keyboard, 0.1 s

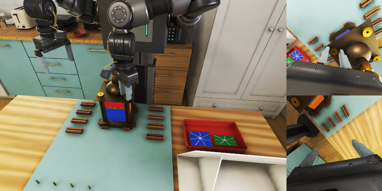R -344 337 624, 0 100 0, -49 0 -87, 110. L -66 416 522, 0 100 -1, -62 0 79, 32. Base. Camera 610, 0 63 78, 100 -1 0

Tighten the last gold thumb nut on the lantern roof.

L> q6
